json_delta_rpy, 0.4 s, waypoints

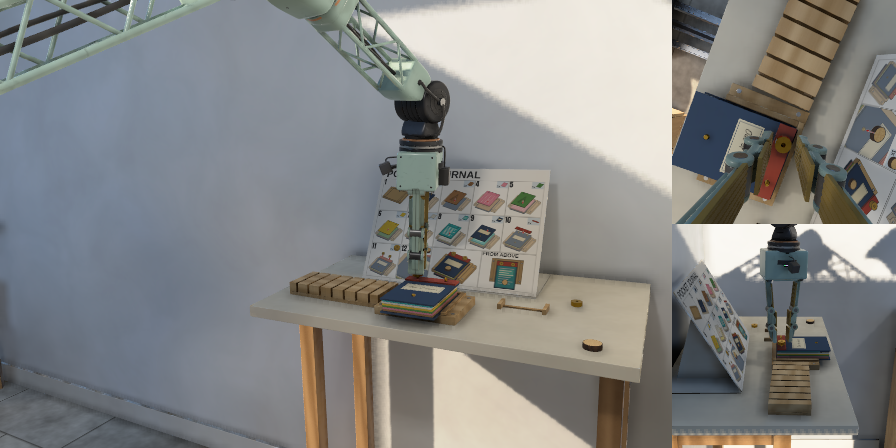R 1001 -266 94, 2 5 -100, 97 24 3, 32. Base. Camera -139 -732 423, 85 50 -19, 50 -87 -4

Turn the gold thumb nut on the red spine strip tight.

{"arm": {"position": {"x": -0.2, "y": 0.4, "z": -9.4}, "rotation": {"roll": -3.2, "pitch": 0.9, "yaw": 4.0}, "grip": 0.00}, "base": {"forward": -0.1, "left": 0.1, "turn_left": 0.0}}
